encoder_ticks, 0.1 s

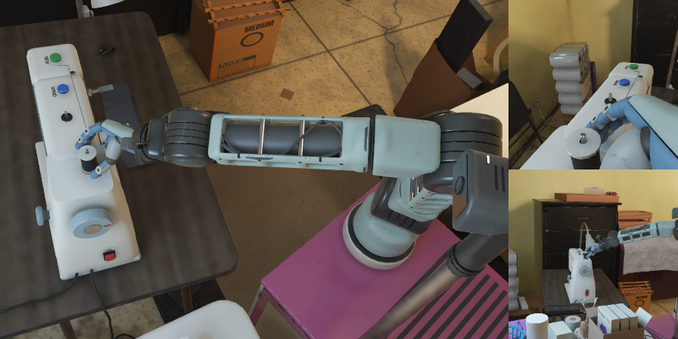R joints 64 -24 109 101 -1 19 88, 654 506 300, 18 68 -71, 97 -25 0, 50, tips 13 8 104, 20 70 105, 5 70 105, -9 34 52, -19 33 46. Camera 147 731 1093, 32 -47 -82, -66 -73 15
2780,1771,3283,3193,2035,2268,3050,50,13,8,104,20,70,105,5,70,105,-9,34,52,-19,33,46

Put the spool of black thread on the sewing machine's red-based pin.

2780,1771,3283,3193,2036,2268,3050,51,12,7,104,20,70,105,5,71,106,-9,34,54,-18,33,47
